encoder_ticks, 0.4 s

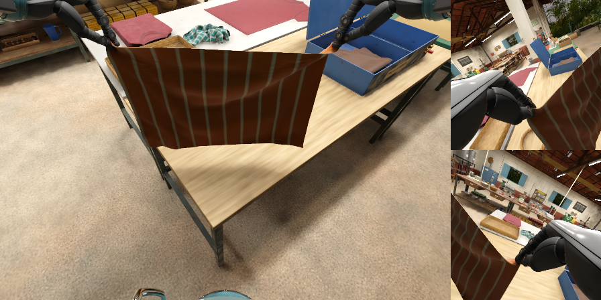R joints 64 49 -31 96 79 -69 13, 564 -231 421, 15 40 -90, 87 37 31, 0, tips 11 49 122, 21 44 123, 3 51 127. L joints 61 45 -25 97 76 -73 12, 563 231 422, 15 -40 -90, -88 37 -31, 0, tips 14 -43 124, 21 -48 125, 4 -45 125. Torso joints 389. Base. Head 0 52. Camera 117 -1 639, 61 0 -79, 0 -100 0
2778,2601,1696,3145,2947,1266,2192,0,11,49,122,21,44,123,3,51,127,2742,2566,1766,3153,2909,1221,2188,0,14,-43,124,21,-48,125,4,-45,125,389,0,0,2048,2048,2641

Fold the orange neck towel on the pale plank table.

2779,2600,1695,3142,2947,1265,2192,0,21,83,101,17,21,109,5,33,116,2742,2565,1767,3150,2910,1221,2186,0,21,-80,100,18,-21,109,6,-32,116,389,27,80,1950,2048,2641
